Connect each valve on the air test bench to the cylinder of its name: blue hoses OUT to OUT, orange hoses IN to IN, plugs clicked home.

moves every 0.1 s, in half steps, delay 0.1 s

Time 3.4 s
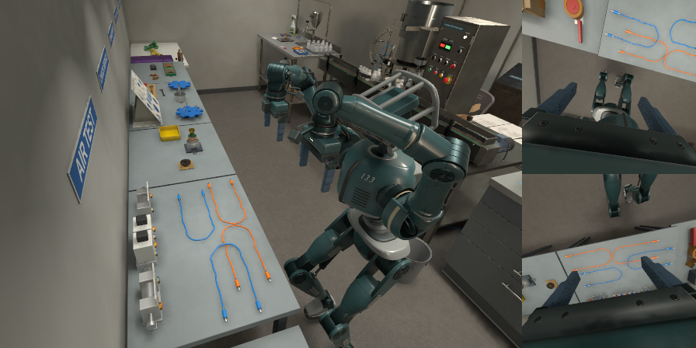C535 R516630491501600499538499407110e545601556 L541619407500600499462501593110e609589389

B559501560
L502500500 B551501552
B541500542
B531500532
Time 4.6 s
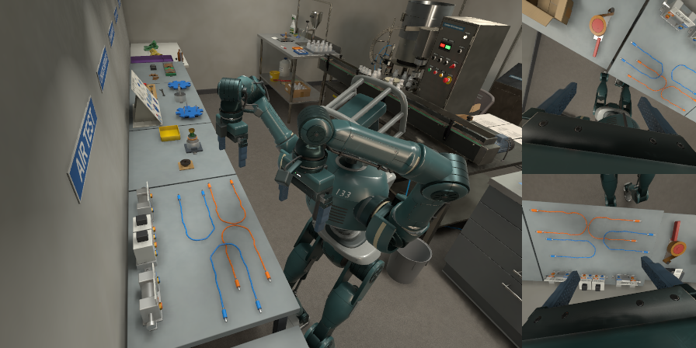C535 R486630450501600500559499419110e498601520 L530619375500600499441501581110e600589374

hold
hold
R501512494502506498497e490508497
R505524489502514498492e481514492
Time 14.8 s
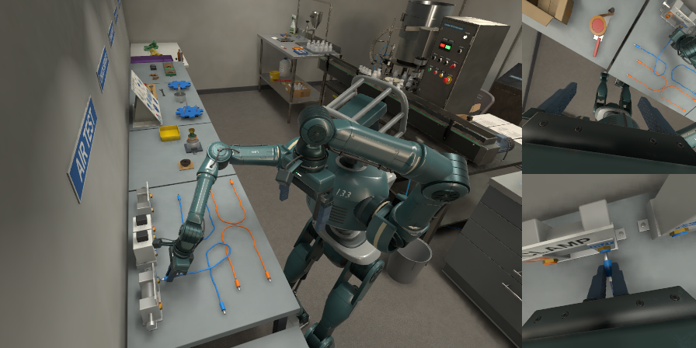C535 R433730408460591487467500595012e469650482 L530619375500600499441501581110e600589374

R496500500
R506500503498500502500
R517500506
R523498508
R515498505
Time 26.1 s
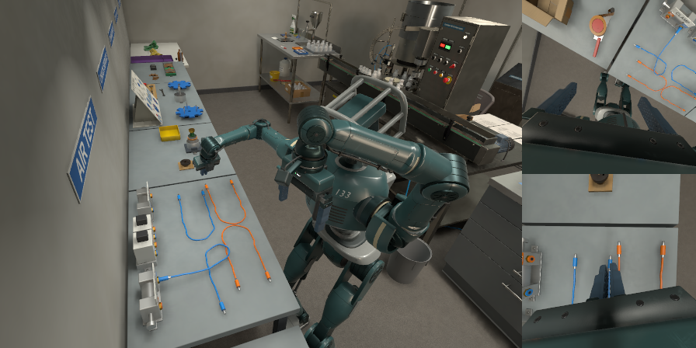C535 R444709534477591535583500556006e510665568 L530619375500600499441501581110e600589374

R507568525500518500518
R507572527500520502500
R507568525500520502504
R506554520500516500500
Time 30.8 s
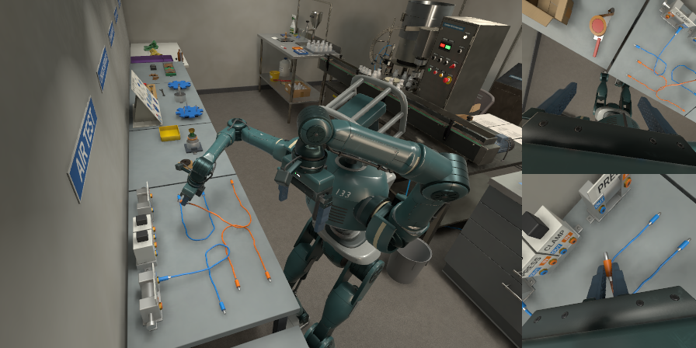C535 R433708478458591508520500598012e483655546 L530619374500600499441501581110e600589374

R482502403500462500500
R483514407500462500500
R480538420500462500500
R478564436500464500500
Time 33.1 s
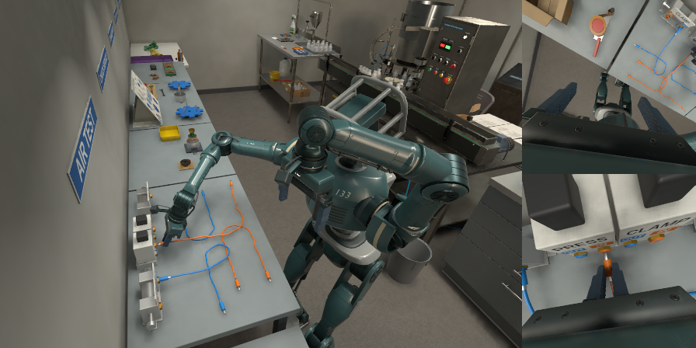C535 R419730446460591486466500594012e470658520 L530619375500600499441501581110e600589374

R490502497
hold
hold
R481502496497500506500
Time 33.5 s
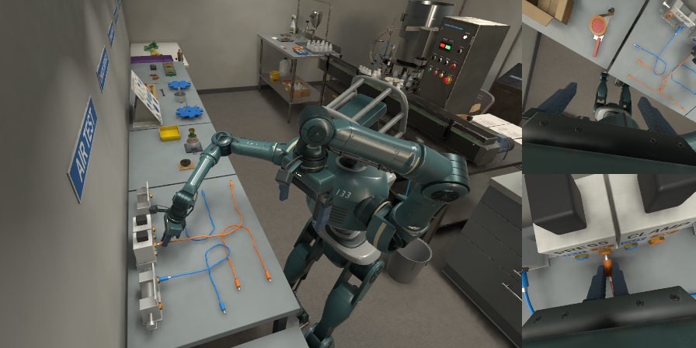C535 R418729445460590486466500594012e470658519 L530619375500600499441501581110e600589374

R469500493495500511500
R461500490495500511500
R457498490
R455498490497502510500
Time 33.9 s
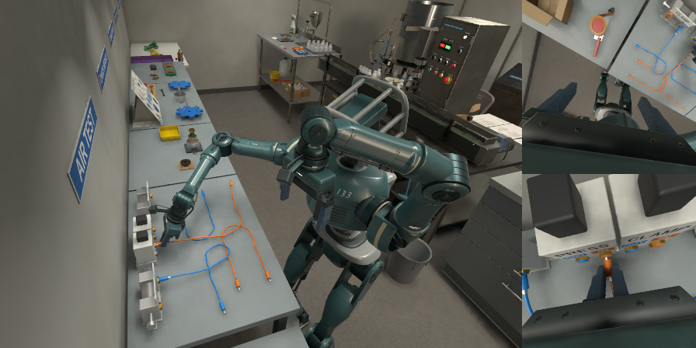C535 R417730445458589485466500594012e470659519 L531618375500600499441501581110e600589374

hold
hold
R465498493
R478498496497500508500
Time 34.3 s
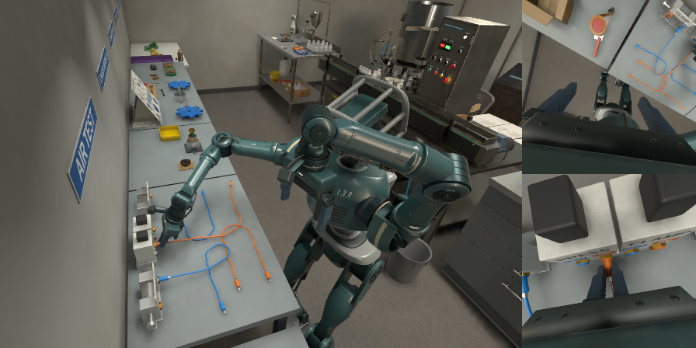C535 R416730445458589485466500594012e469659518 L531618375500600499441501581110e600589374

R490500499497500506500
R496500500
R502500502
hold
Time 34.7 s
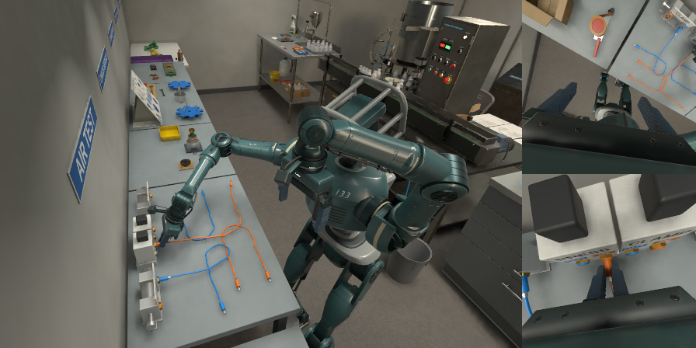C535 R416730445457589485466500594012e469659519 L530619374500600499441501581110e600590374

hold
R502500502
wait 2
R504500502500500500516
hold
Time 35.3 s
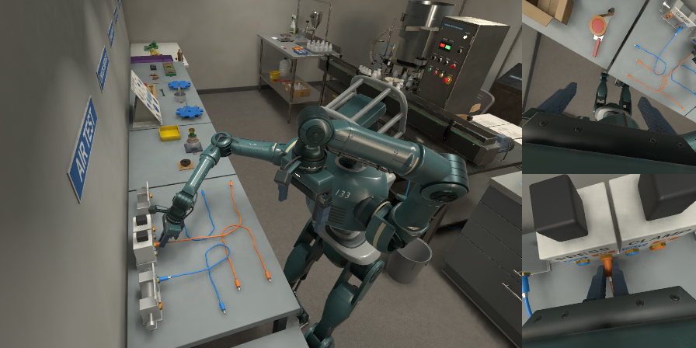C535 R416730445456588484466500594012e470659520 L530619374500600499441501581110e600589374

hold
hold
hold
hold
R502492502500504500500
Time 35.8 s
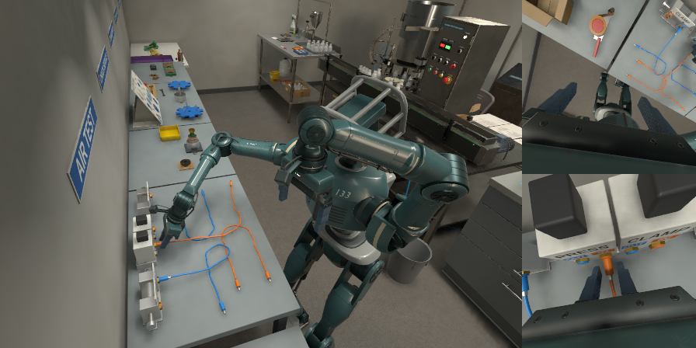C535 R417730445456588484466500594028e470659520 L530619375500600499441501581110e600589374

R504476504500510500500
R507460509500518500500
R510452515500526500500
R509454527500534500500e503478508
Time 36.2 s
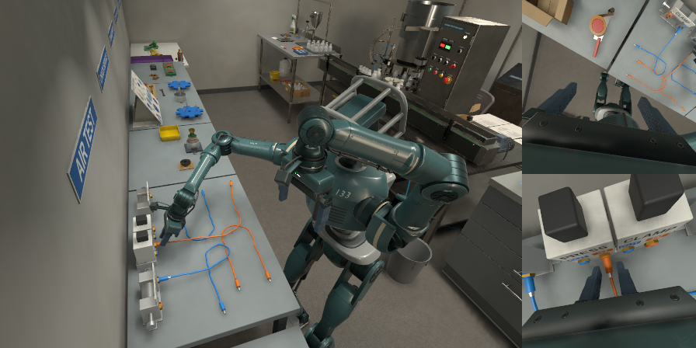C535 R418725446455588487473500596028e470657521 L530619374500600499441501581110e600589374

R506466540500536500500e505478514
R503480550500538500500
R500494558500538498500
R496500563500538498500
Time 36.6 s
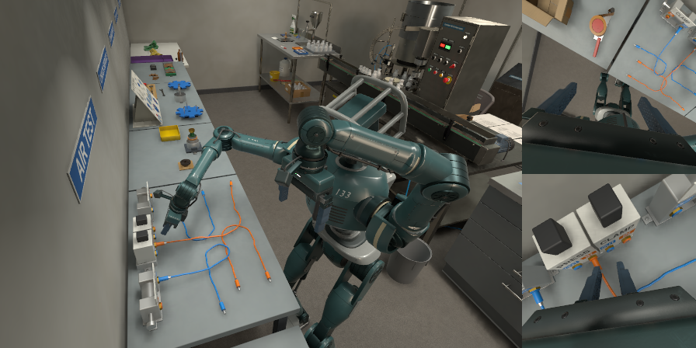C535 R419718454453588499499500600028e471654523 L530619374500600499441501581110e600589374

R496504565500536498500
R496504563500536498500
R496504565500538498500
R496504565500538498500
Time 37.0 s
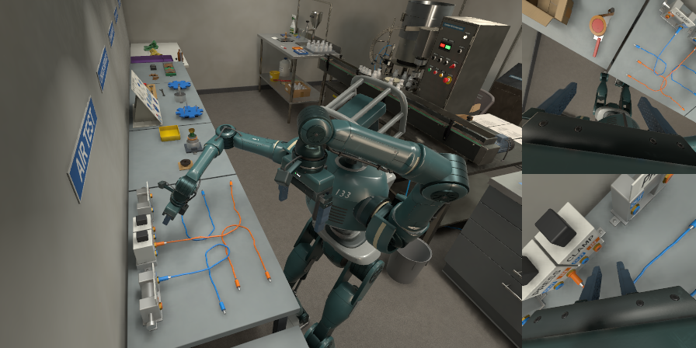C535 R418718466456589510522500597028e473655529 L530619375500600499441501581110e600589374

R496504565500538500500
R498502562500538500500
R498502562500538498500
R496504565500538498500
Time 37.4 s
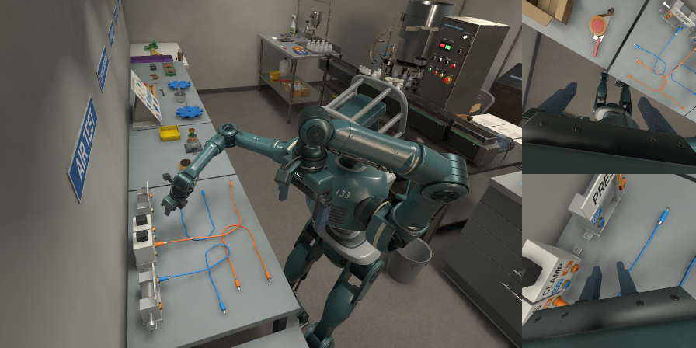C535 R418719481462590522552501586028e475655533 L530619375500600499441501581110e600589374

R496504565500538498500
R496504565500536498500
R498506564498536500500e510500517
R499514568500538500500e512498519
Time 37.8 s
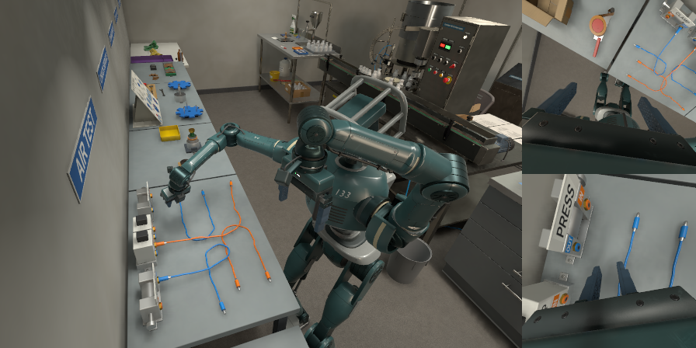C535 R417720494471590531573500568028e477656537 L530619375500600499441501581110e600589374

R497522573500538500500
R497532573500536500500
R499538570500532500500
R502536560500526500500
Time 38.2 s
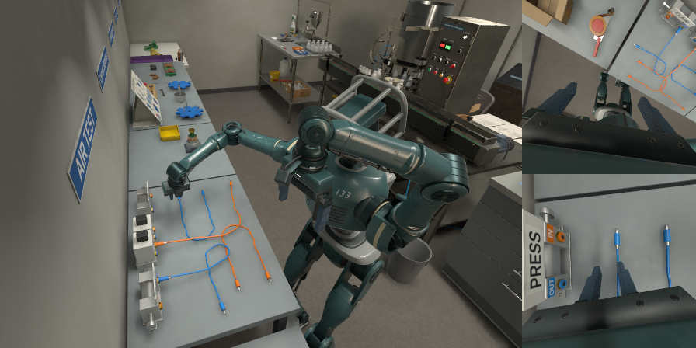C535 R416724509481591538589500546028e479657541 L530619374500600499441501581110e600589374

R501528546500518500500
R501518526500510500500
R501508512
hold
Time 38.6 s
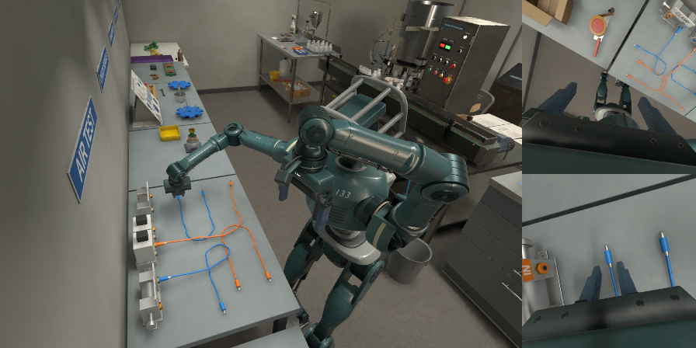C535 R416730519486591540595500532028e480659543 L530619375500600499441501581110e600589374

R500498498500500500500
hold
hold
hold
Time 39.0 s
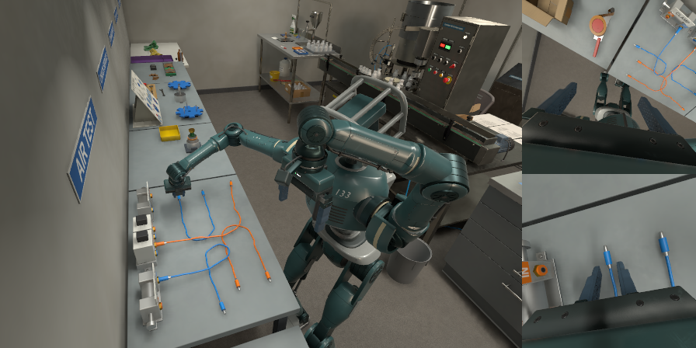C535 R416730519487591540595500532028e480659543 L530619374500600499441501581110e600589374

R497510508
R494520517500498500500
R492532521
R492538519500498500500
R495534511
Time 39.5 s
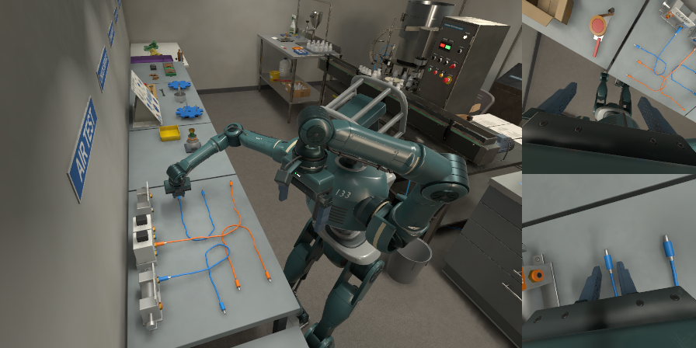C535 R415733522486591540595500532028e480660543 L530619374500600499441501581110e600589374

R499526506
R498514502
hold
R500506502500500500472
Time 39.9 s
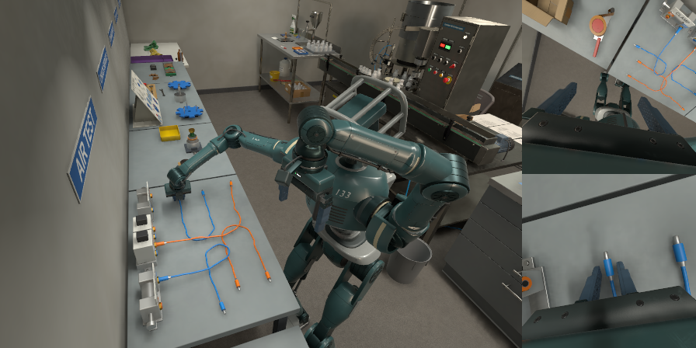C535 R414739524486591540594500533028e480662542 L530619374500600499441501581110e600589374

hold
hold
hold
hold
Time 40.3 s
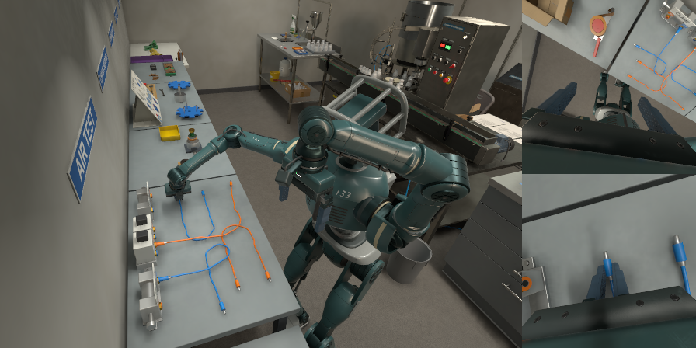C535 R415739524486591540594500533013e480662542 L530619374500600499441501581110e600589374

hold
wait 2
R498486502500496500500
R498462500500490500500
R500430500500484500500
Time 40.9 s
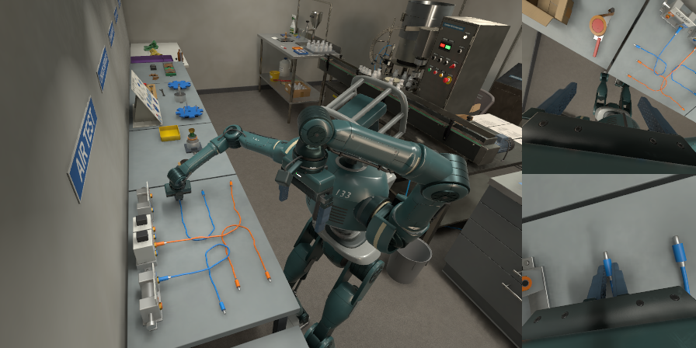C535 R415739524486591540594500533011e480661542 L530619374500600499441501581110e600589374

R502412498500478500500
R499420492500472500500
R496438484502466500500
R494466477502464500500
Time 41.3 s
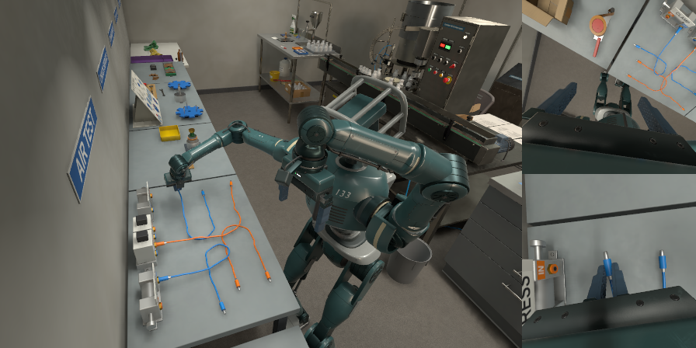C535 R415723523479591537587501548011e485658548 L530619375500600499441501581110e600589374

R493488473500462500500
R495500470500462500500
R495502470500462498500
R495502470500462498500
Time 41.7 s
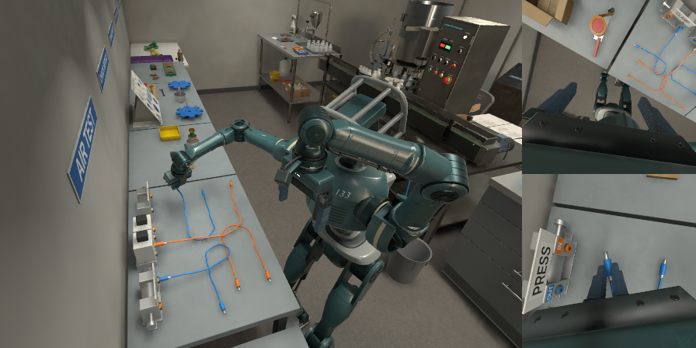C535 R413718518470590530571500571011e487658551 L530619375500600499441501581110e600589374

R495502470500462500500
R495502472500460500500
R495502472500460500500
R495502472500462500500
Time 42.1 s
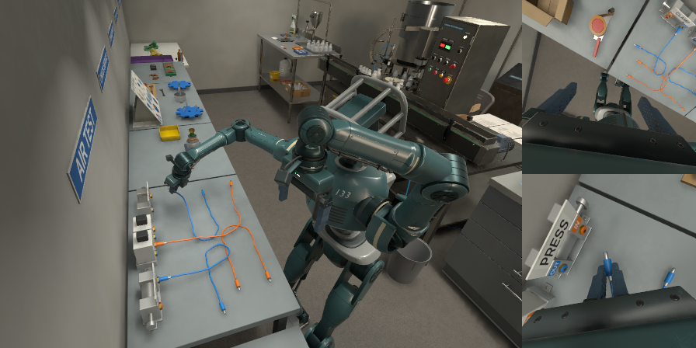C535 R413719512463590522551500586011e488658552 L530619374500600499441501581110e600589374

R495502470500462498500
R495502470500462498500
R495502470500462500500
R495502470500462500500
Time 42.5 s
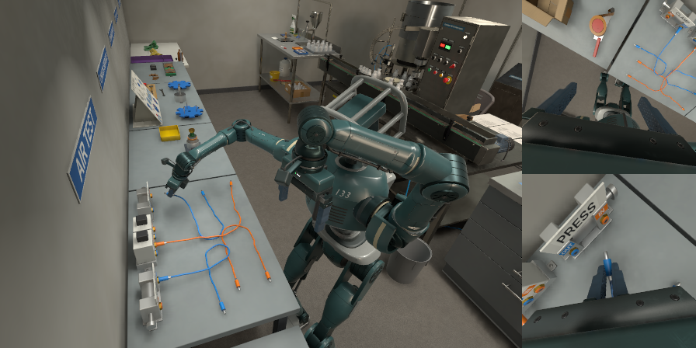C535 R411719505459591509521500598011e488659552 L530619374500600499441501581110e600589374

R495502472500462500500e500492500 Le502500500
R493512475500462500500
R490522477500462500500
R488540481500464498500
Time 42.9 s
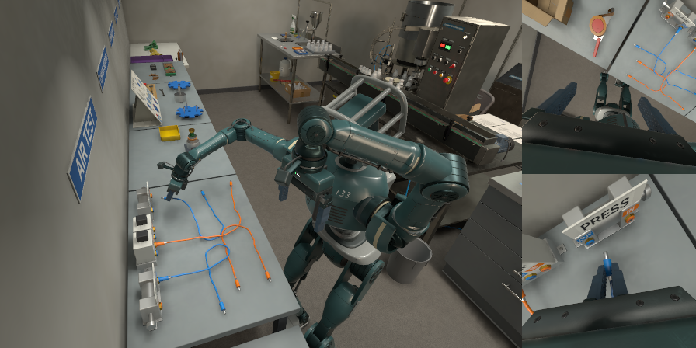C535 R410720499457590497493500600011e488658552 L530619375500600499441501581110e600589374

R485544485500468498500
R487538491500476500500
R491526495500484500500
R496514498500492500500
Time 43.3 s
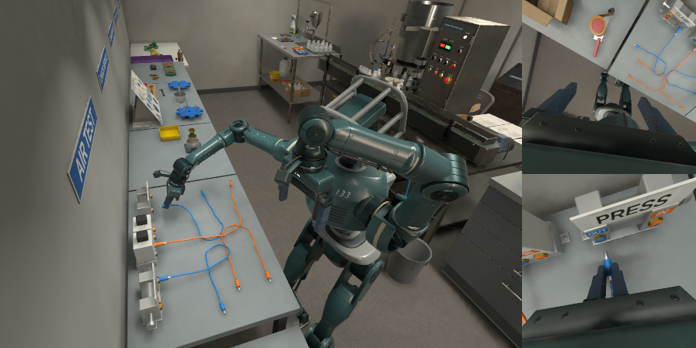C535 R407728496459591488471500596011e486659550 L530619374500600499441501581110e600589374

hold
hold
hold
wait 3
R492500497
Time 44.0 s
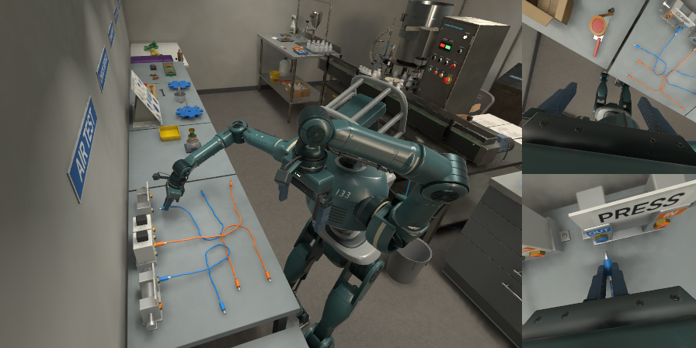C535 R406730496460591486467500594011e485659549 L530619375500600499441501581110e600589374

R483498492500498500500
R481500492
R485500493
R487500495
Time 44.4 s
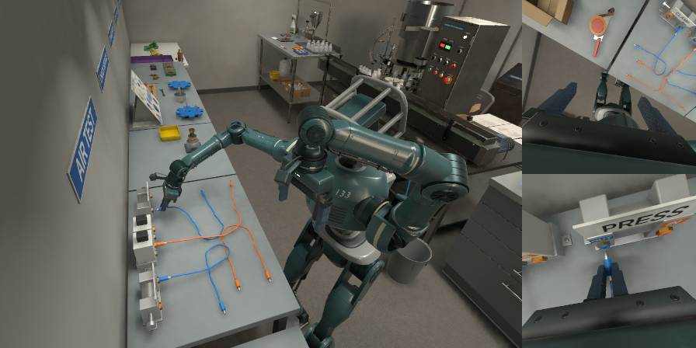C535 R403730495460591486467500594011e483659547 L530619374500600499441501581110e600589374

R487500495
R490500497
R488500497500500502500
R492502497
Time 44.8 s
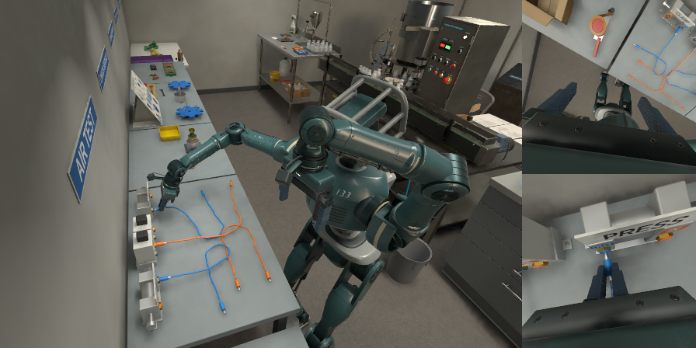C535 R401729494460591486467500594011e482659545 L530619375500600499441501581110e600589374

hold
hold
R481500494498500502500
R471500489498500504500
R465500487499500506500
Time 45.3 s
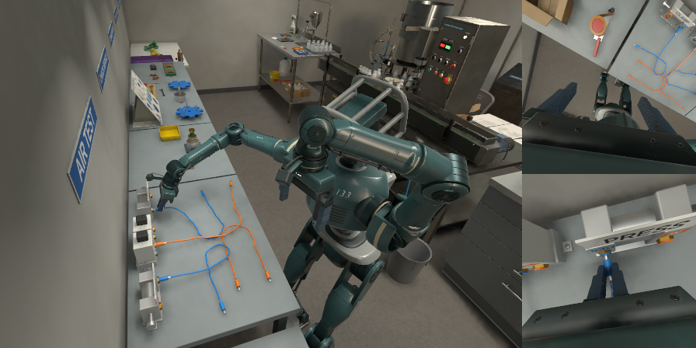C535 R400730494460591486467500594011e481659544 L530619375500600499441501581110e600589374

R458498486497500508500
R458498486
hold
hold
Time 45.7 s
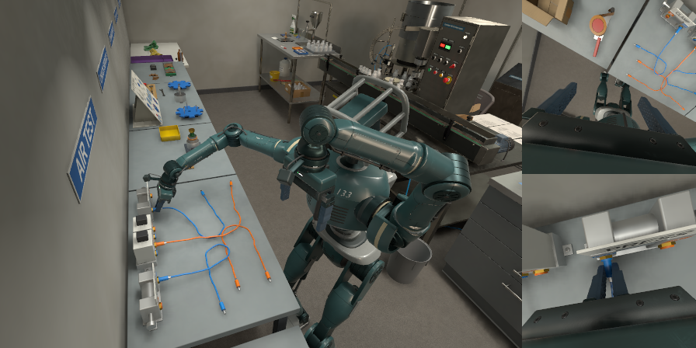C535 R398730493461591486467500594011e479659541 L531618375500600499441501581110e600589374

hold
R481498494497500508500
R494498499
R502498500497500506500
R506498501498500502500
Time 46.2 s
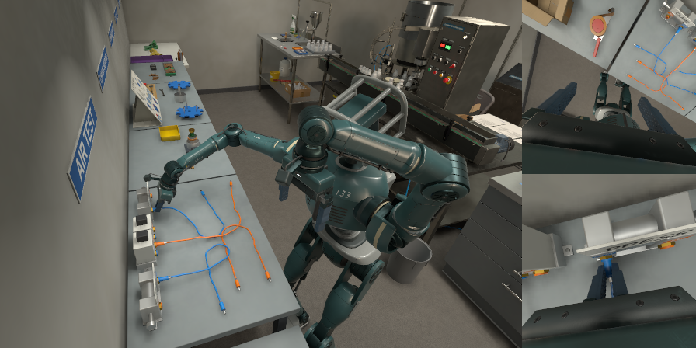C535 R398730493459590486467499594011e480659542 L530619375500600499441501581110e600589374

R508498501
hold
hold
R508498501500500498516
hold
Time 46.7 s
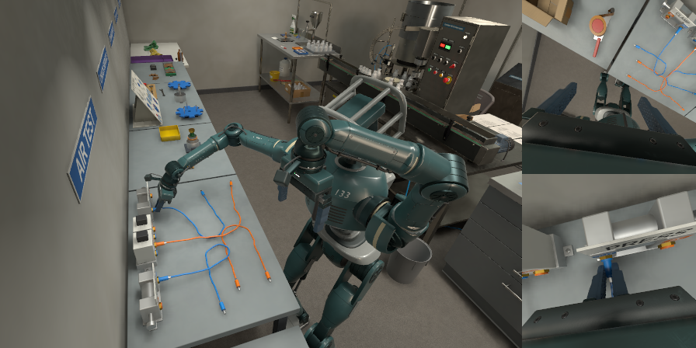C535 R398730493458590485467500594011e481659543 L529619374500600499441501581110e600589374

hold
hold
R500498500
R504484502500506500500
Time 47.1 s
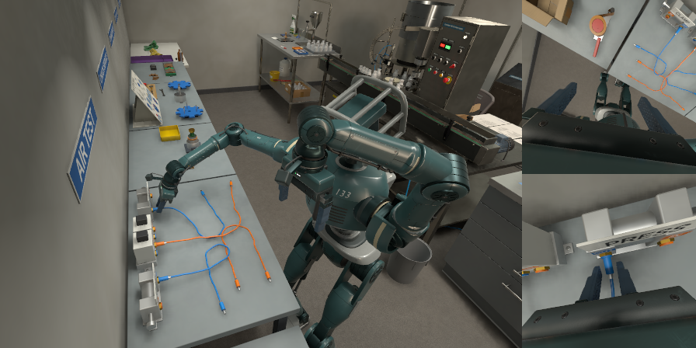C535 R399729493459590485467500594027e481659544 L530619375500600499441501581110e600589374

R509468505500514500500
R519454510500524502500
R528450517500532502500
R537458527500536500500
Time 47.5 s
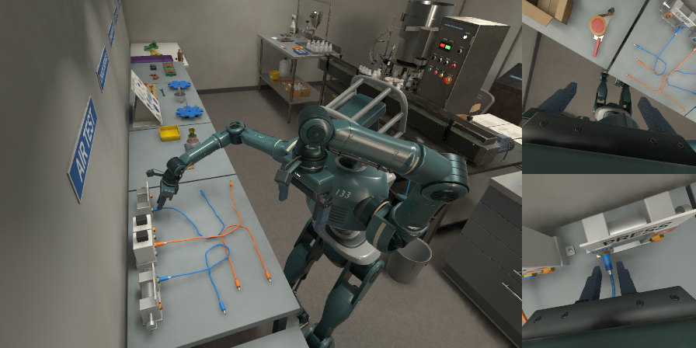C535 R401725494458590488473500596027e483658546 L530619375500600499441501581110e600589374

R546474534500538500500
R552490539500538500500
R556498543500540500500
R558502542500540498500
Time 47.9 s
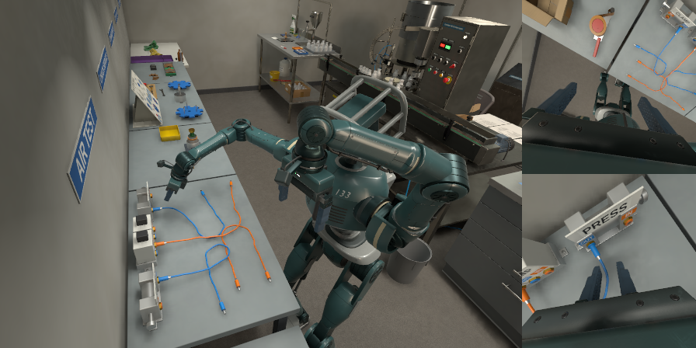C535 R410718500456590500500500600027e489658553 L530619374500600499441501581110e600589374

R558504542500538498500
R559504544500538500500
R559502544500538500500
R559502544498538500500
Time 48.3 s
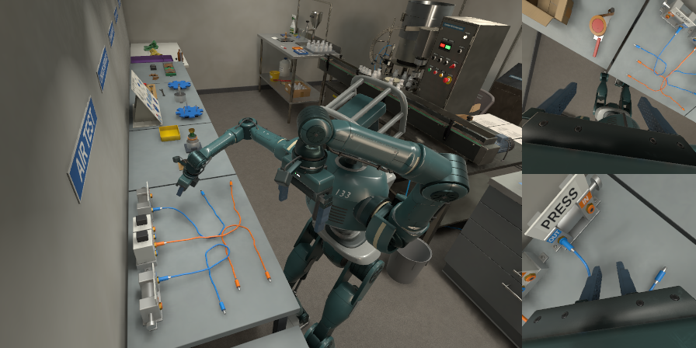C535 R424718511459590514531500595027e496660559 L530619374500600499441501581110e600589374

R559504544498540500500e537510525
R559504544500540500500e536512521
R558502542500538498500e534516519
R558502542500538498500e534512519
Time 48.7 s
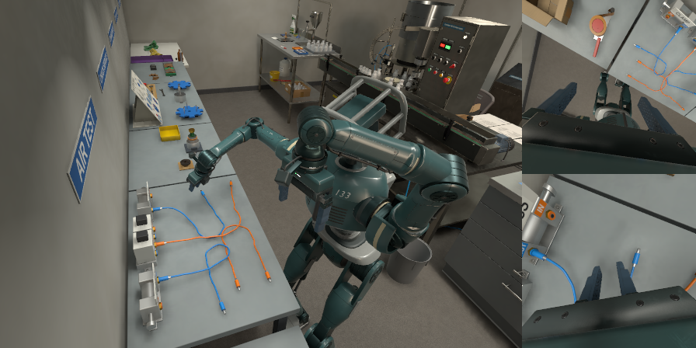C535 R436719520464590525557500582027e504662565 L530619375500600499441501581110e600590374

R559504544500538500500
R559504544500538500500
R559502544500540500500
R559504544500540498500
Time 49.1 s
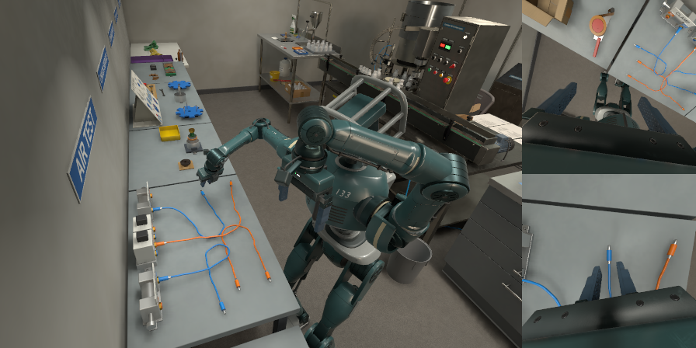C535 R447719528471590532575501566027e512664569 L530619374500600499441501581110e600589374

R561508546500538498500
R563518546500538500500e552514517
R565526548500538500500
R561534546500536500500
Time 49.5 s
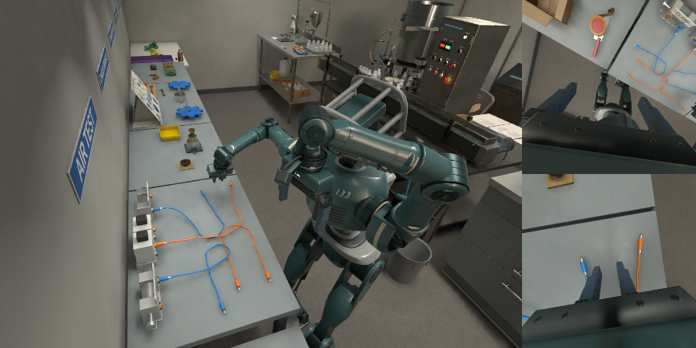C535 R460721538482591539591500542027e522666573 L530619374500600499441501581110e600589374

R556540543500532500500
R545534532500524500500
R532524521500516500500e531508505
R517514510e516506502
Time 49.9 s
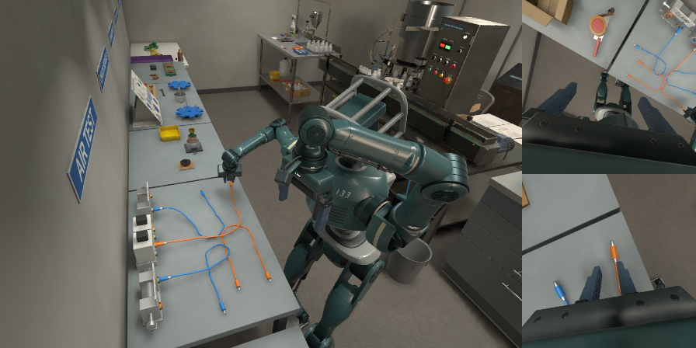C535 R473729548493591542599500516027e532666575 L530619375500600499441501581110e600589374

hold
hold
R498500500
hold
hold
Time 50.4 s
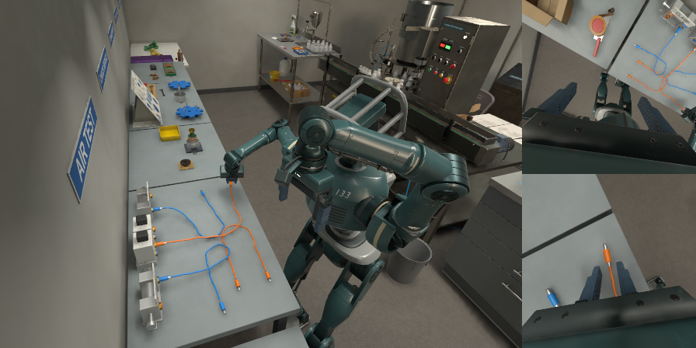C535 R476731549495591542599500513027e534667576 L530619374500600499441501581110e600589374

hold
R499508510
R496518520
R497530526498498500500
R497536526
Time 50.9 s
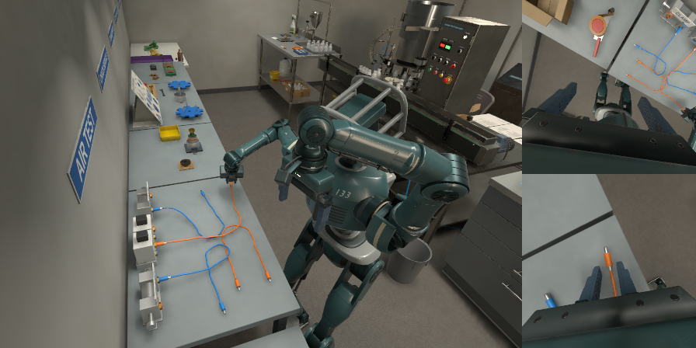C535 R475733552495591542599500513027e535667576 L530619375500600499441501581110e600589374

R498534518
R499528508
R498516502
hold
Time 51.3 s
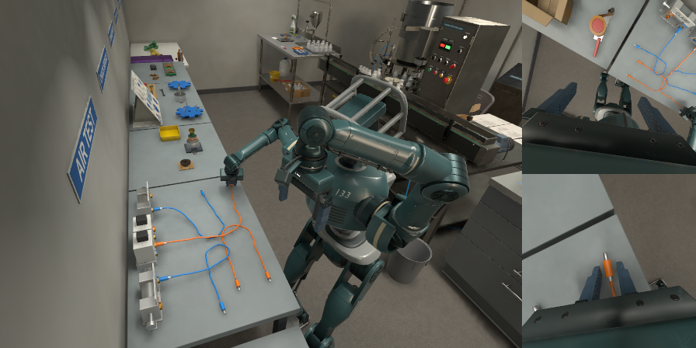C535 R474740555494591541599500513028e535667576 L530619374500600499441501581110e600589374

hold
R498502500500500500472
Re502508500
hold
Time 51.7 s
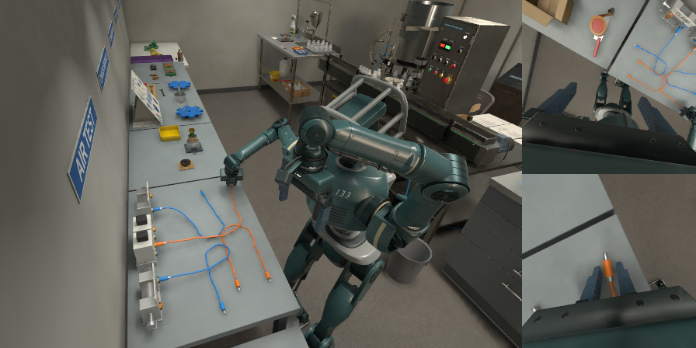C535 R475740555495591541599500513021e535666576 L530619374500600499441501581110e600589374

hold
hold
hold
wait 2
R496484498500496500500
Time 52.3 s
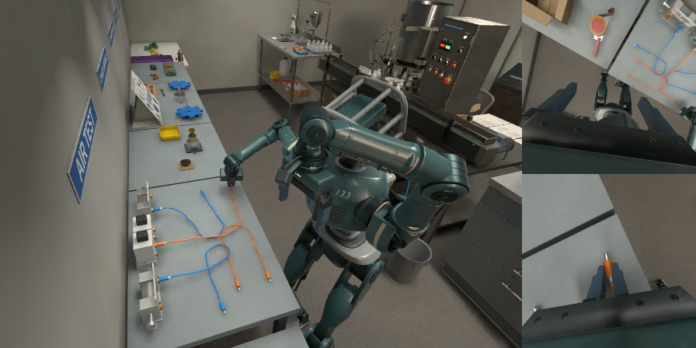C535 R474740555494591541599500513012e535667576 L530619374500600499441501581110e600590374

R490462497500492500500
R485436493500490500500
R479416490500484500500e504498500
R468410485500478500500e494500499
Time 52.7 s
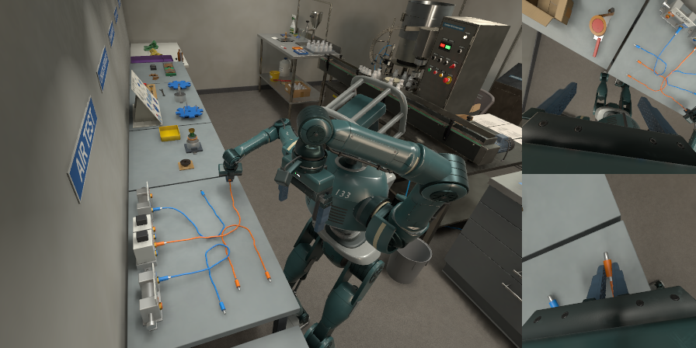C535 R472732554492591541598500518012e536666576 L530619375500600499441501581110e600590374

R458416482500472498500e480498498
R447440477502466498500e468498497
R441468474502462500500
R439490472500462500500
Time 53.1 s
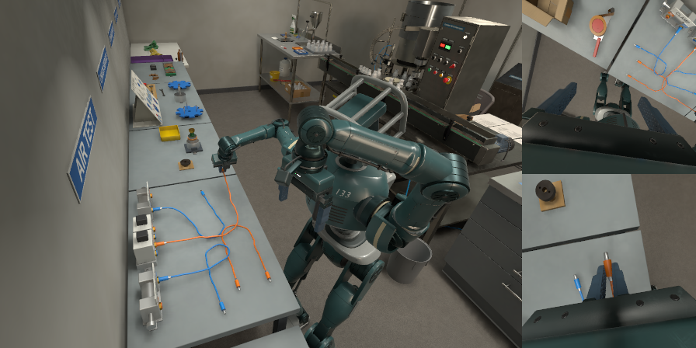C535 R462715550483591538591500541012e533666575 L530619374500600499441501581110e600589374

R439498472500462500500
R439502470500462500500
R439502470500462500500
R439502472500462500500
